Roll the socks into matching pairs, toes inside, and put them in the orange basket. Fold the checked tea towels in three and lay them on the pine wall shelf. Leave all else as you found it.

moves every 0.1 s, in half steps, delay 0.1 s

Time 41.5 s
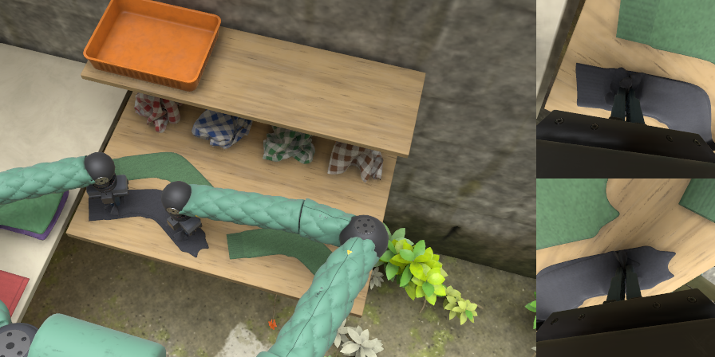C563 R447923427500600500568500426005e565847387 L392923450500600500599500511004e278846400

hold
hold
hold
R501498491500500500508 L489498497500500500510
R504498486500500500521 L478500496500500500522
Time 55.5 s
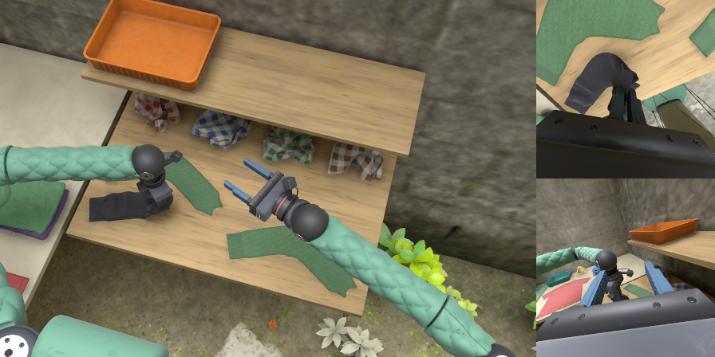C563 R487824424421500561561501579064e624833306 L431889437500600500552500415007e306837425

L456422513500522500500
L458422513500520500500
L462422512500520500500e479466487
L467424510501522502500e485464492
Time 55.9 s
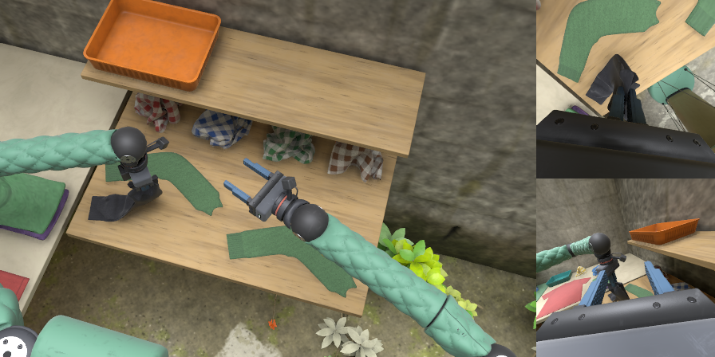C563 R487824424421500561561500579064e624833306 L422873440501600500539500408007e298830420

L477424507501522502500
L487420504500522500500
L499416502500526500500
L507412502500532500500
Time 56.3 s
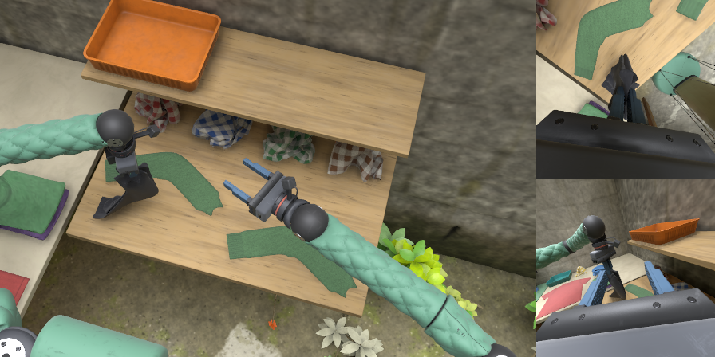C563 R487824424421500561561501579064e624833306 L418857442500600500523500403007e295823418

L517404501500534500500
L525400499500534500500e544462526
L532406496501536502500e547440525
L536410495501536502500e546430521
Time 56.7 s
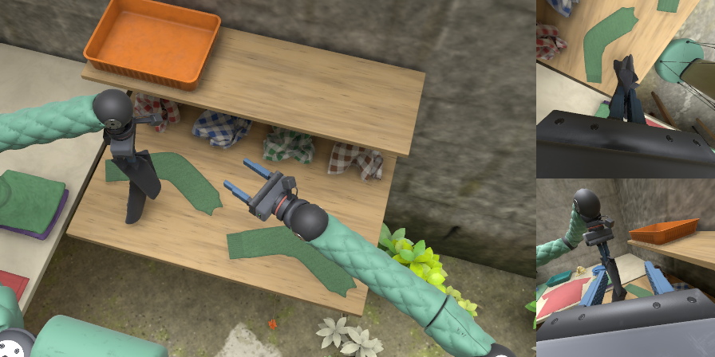C563 R486824424421500561561501579064e624833306 L422838443500600500499500400007e300816422

L538428495500534500500e548438519
L543446495500534500500e543442516
L545468497500532500500e548458519
L551482495500528500500e551478524
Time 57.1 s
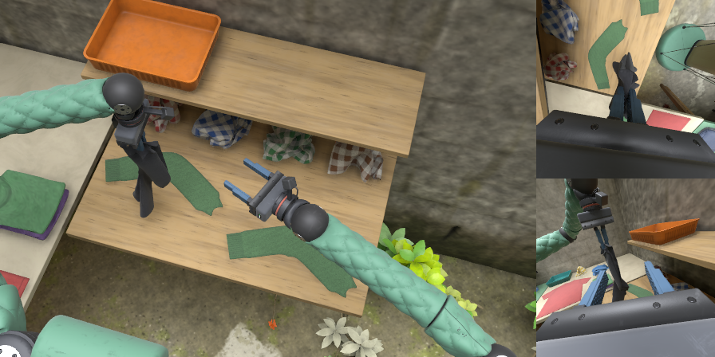C563 R487824424421500561561501579064e624833306 L430824442500600500474500403007e308802425

L558490493499524498500
L566490490499522498500
L576492487500524500500
L583492485502524499500
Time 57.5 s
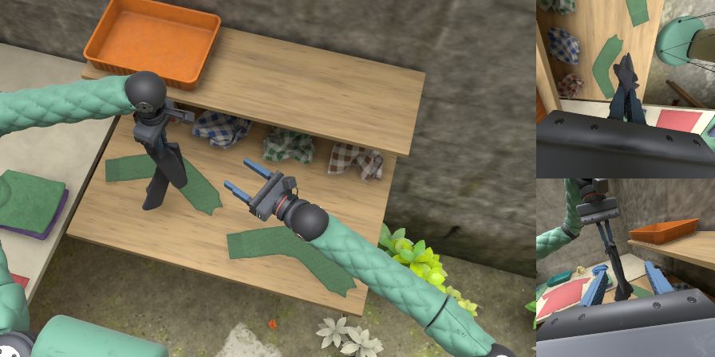C563 R487824424421500561561501579064e624833306 L444822441500600500457500410007e320798430

L591494483502522499500e593492532
L591494483500522500500e595494530
L577496485500518500500e582496523
L557498489499514498500
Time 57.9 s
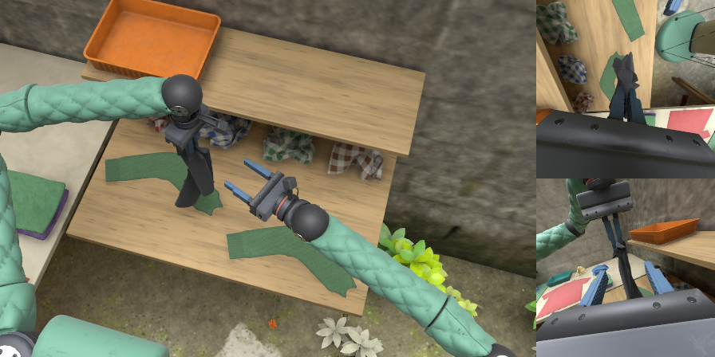C563 R487824424421500561561501579064e624833306 L463822438499600500443500418007e338795436

L527496494
hold
L496496499
hold
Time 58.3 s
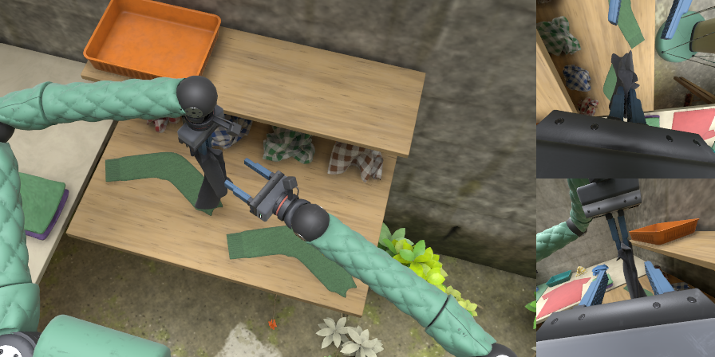C563 R487824424421500561561501579064e624834307 L469822438500600500440500420007e346795438

hold
hold
L499498496
L499498496
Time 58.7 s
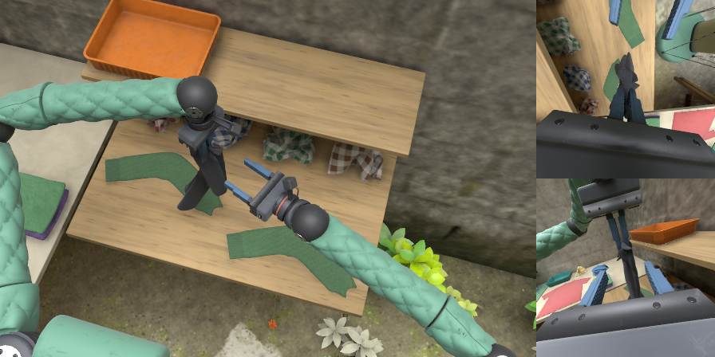C563 R487824424421500561561501579064e624833306 L469822438500600500440500420007e346795438

hold
hold
hold
hold
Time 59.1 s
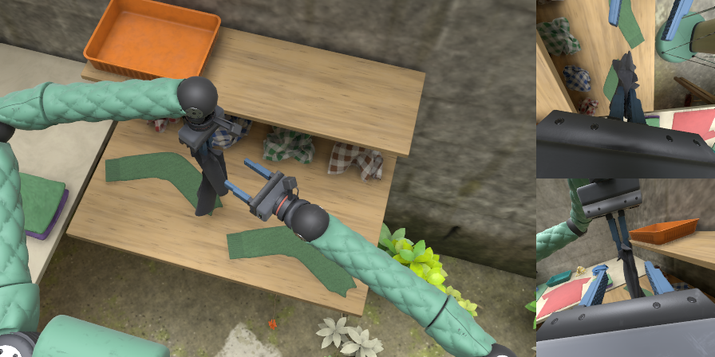C563 R487824424421500561561501579064e624834306 L469822437500600500440500420007e346795438

hold
hold
hold
hold
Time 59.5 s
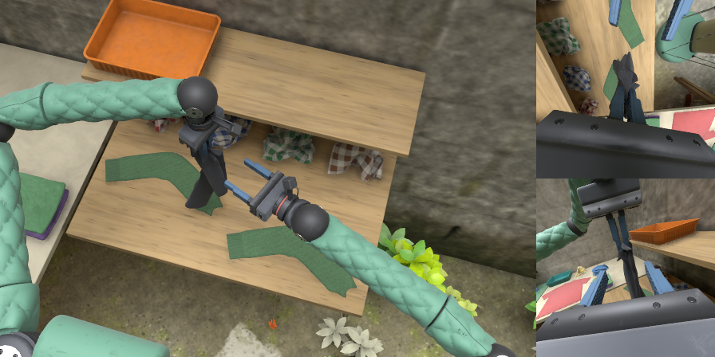C563 R487824424421500561561501579064e624834306 L469822437500600500440500420007e346795438

hold
hold
hold
hold
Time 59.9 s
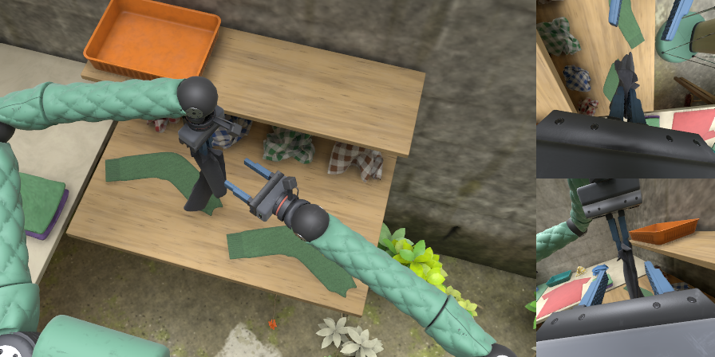C563 R487824424421500561561501579064e624834306 L469822437500600500440500420007e346795438

hold
hold
hold
L504496493
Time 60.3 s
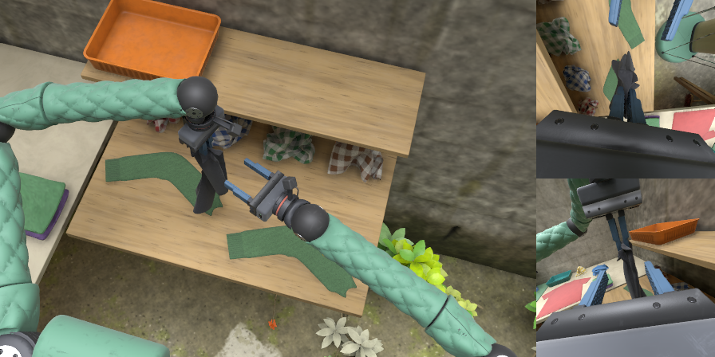C563 R487824424421500561561501579064e624834306 L469822437500600500440500420007e346795438

L514496485
L526496475
L533494471
L534494469
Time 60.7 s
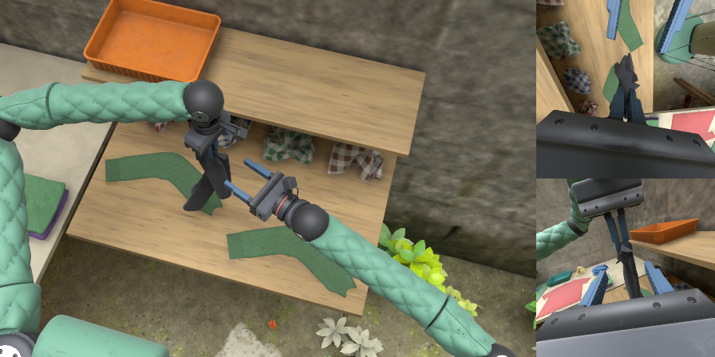C563 R487824424421500561561501579064e624833306 L473822435500600500440500420007e350794439

L534494469
L534494469e545492505
L536494468
L536494468
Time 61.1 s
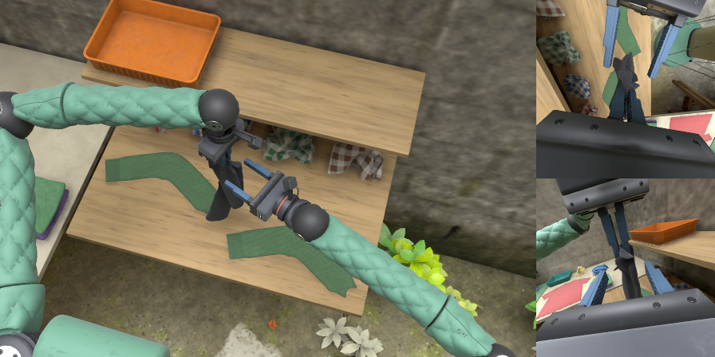C563 R487824424421500561561501579064e624834307 L482821428500600500440500420007e358792440

L534496469500502500500
L527496473
L519496480
L507496489
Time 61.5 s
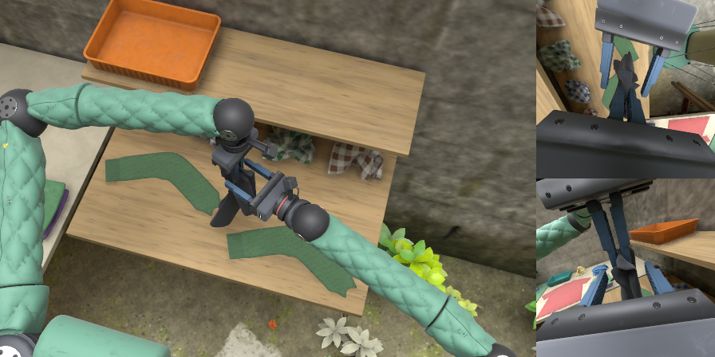C563 R487824424421500561561501579064e624834307 L489820422500600500439500420007e366790440

hold
hold
hold
hold
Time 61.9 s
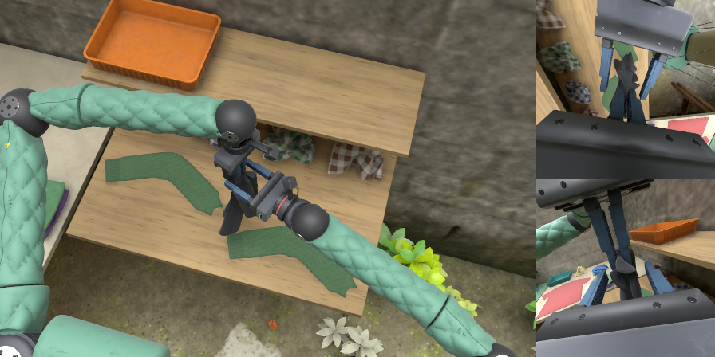C563 R487824424421500561561501579064e624834307 L489820422500600500439500420007e367790440

R490498495502500499484
hold
hold
hold
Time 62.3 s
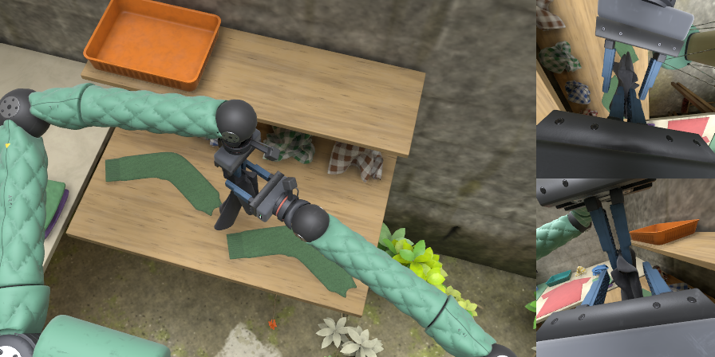C563 R487824424421500561561500579059e624834307 L490820422500600500439500420007e368790440

R491496497500500500484
hold
hold
hold
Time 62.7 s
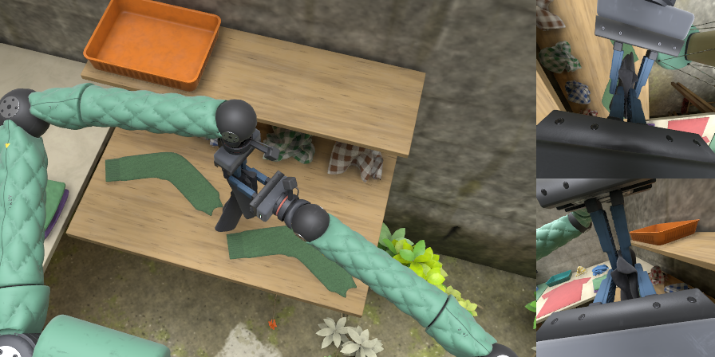C563 R487824424421500561561500579032e624833306 L490820422500600500439500420007e367790440

R491498497500500500484
hold
hold
hold
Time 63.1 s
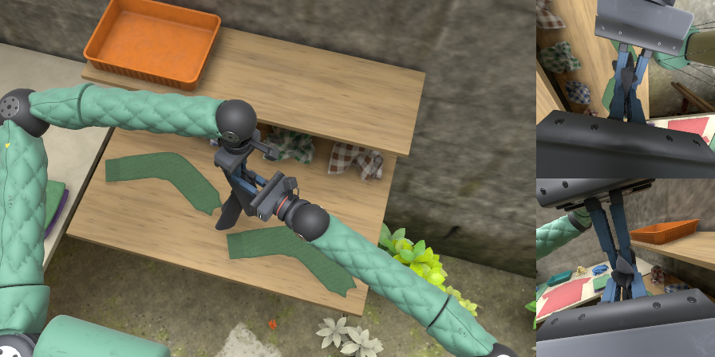C563 R487824424420500561561500580016e624832306 L490820422500600500439500420007e367790440

R489498497500502500483
hold
hold
hold
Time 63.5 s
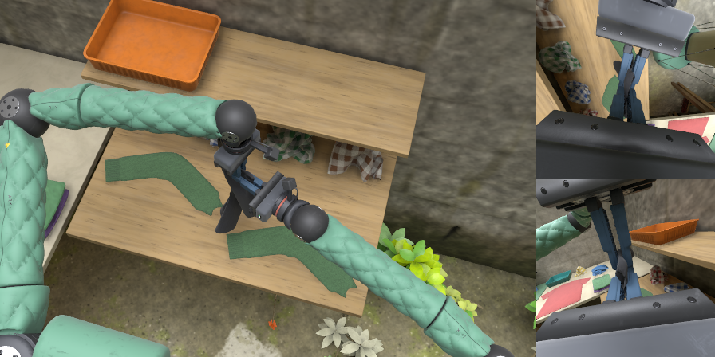C563 R487824424421500561561500579006e624836307 L490820422500600500439500420007e367790440

hold
hold
hold
hold
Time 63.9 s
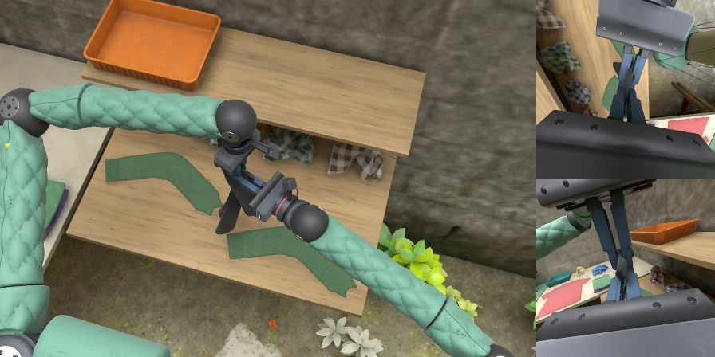C563 R487824424421500561561500579006e624836307 L490820422500600500439500420007e367790440

hold
hold
hold
hold
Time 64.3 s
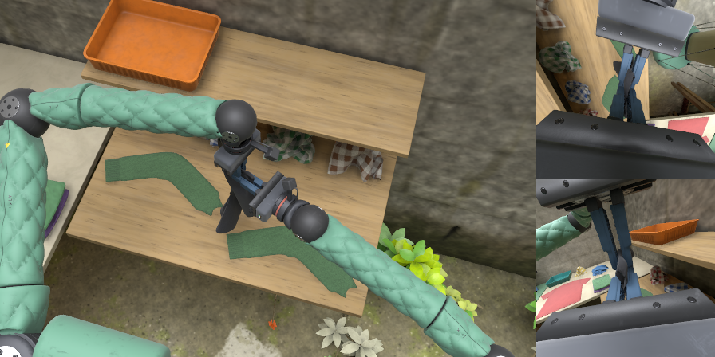C563 R487824424421500561561500579006e624836307 L490820422500600500439500420007e367790440

hold
hold
hold
hold
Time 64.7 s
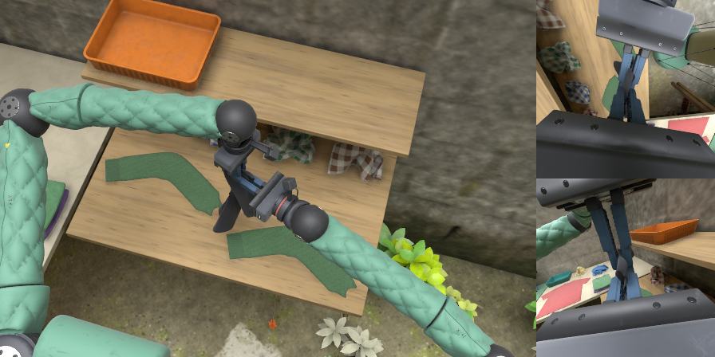C563 R487824424421500561561500579006e624836307 L490820422500600500439500420007e367790440

hold
hold
hold
hold
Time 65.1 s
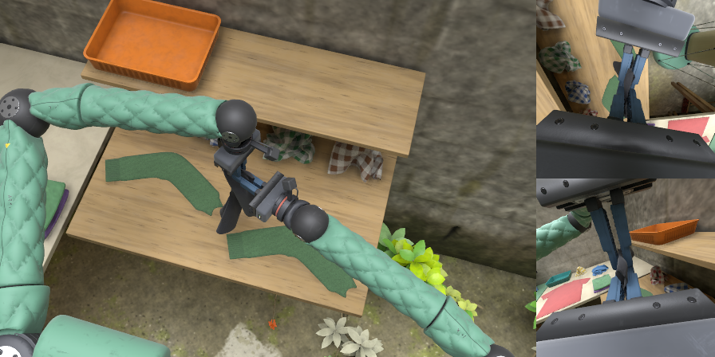C563 R487824424421500561561500579006e624836307 L490820422500600500439500420007e367790440

hold
hold
hold
hold
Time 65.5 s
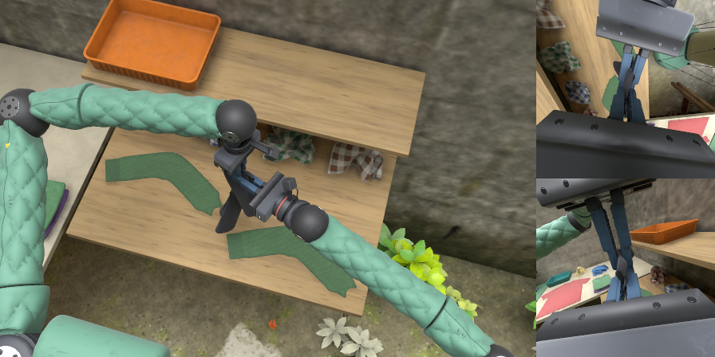C563 R487824424421500561561500579006e624836307 L490820422500600500439500420007e367790440

hold
hold
hold
hold
hold
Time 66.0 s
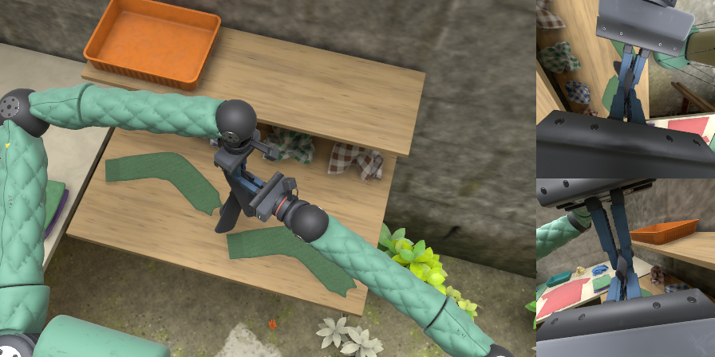C563 R487824424421500561561500579006e624836307 L490820422500600500439500420007e367790440

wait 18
R491496497
hold
hold
hold
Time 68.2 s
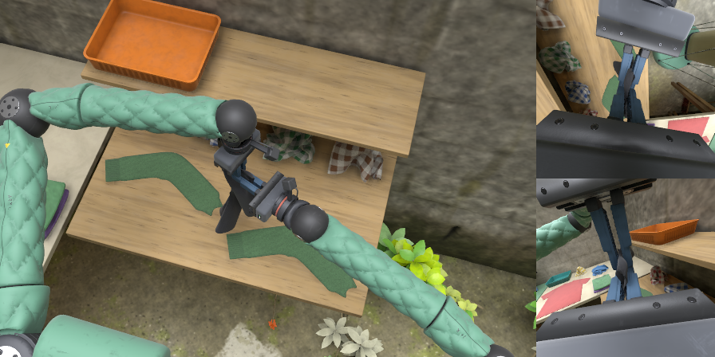C563 R487824423421500561561500579006e624836307 L490820422500600500439500420007e367790440

hold
L499498498500500500506
hold
L498496499
hold
L495492497501500498527
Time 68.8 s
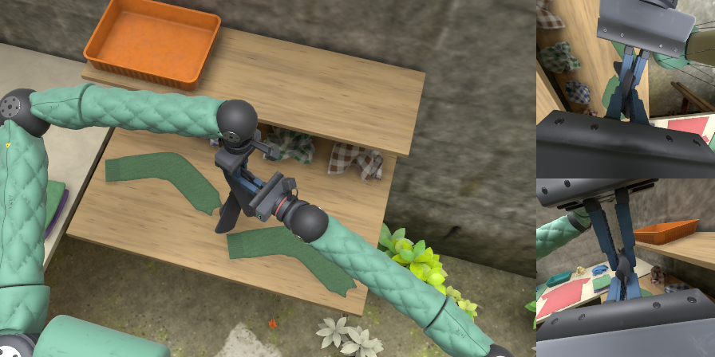C563 R487824423421500561561500579005e624836307 L490820422499600500439500420013e368790440

L495486497
L489468504500500500527e499486496
L476444516e481452485
L458442527500500500506e461448481
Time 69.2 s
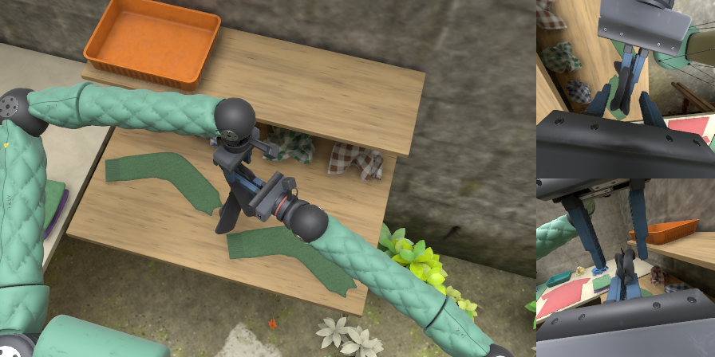C563 R487824424421500561561500579005e623836307 L489819422500600500439501421050e367788440

L444466536e450480488
L432494546500500500505e443514497
L423506557e435528499
L422510559500500500503e434530497
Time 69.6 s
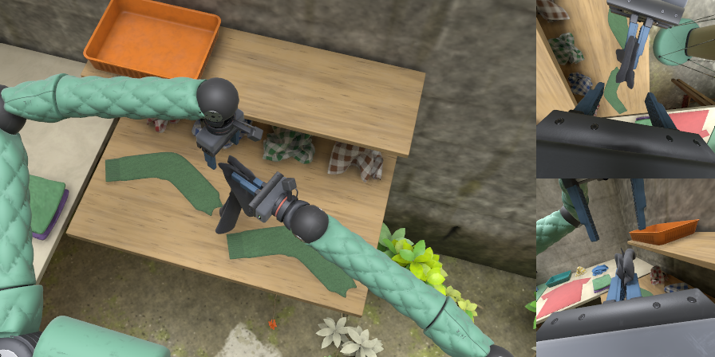C563 R487824423421500561561500579005e623837307 L479810429500600500439500421071e355782436

L431510548e444526496
L454506529
L478502511
R494498495
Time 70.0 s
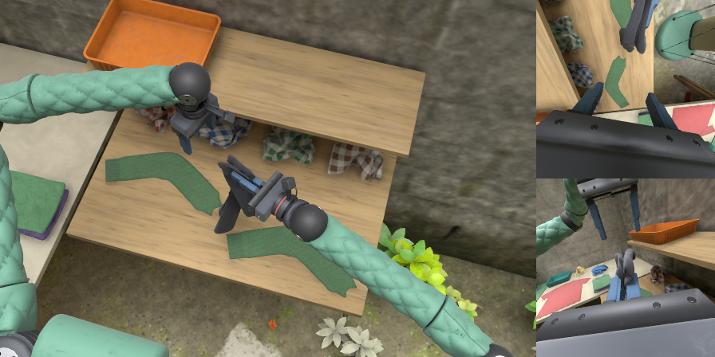C563 R486824424421500561561500579005e624836307 L466813439500600500439500421074e342786435

hold
hold
hold
L494496500
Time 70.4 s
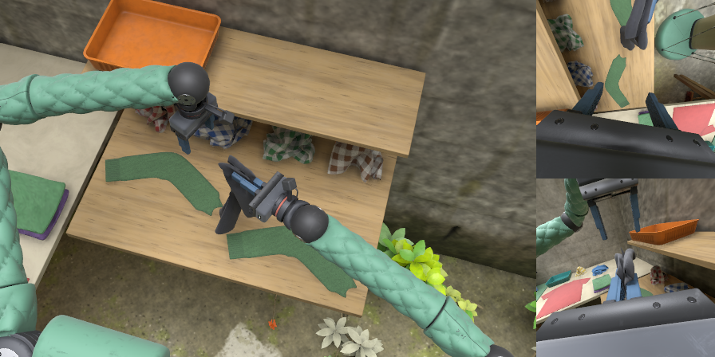C563 R487824423421500561561500579005e624836307 L465813440500600500439500421074e342786435

L493496498
hold
hold
hold
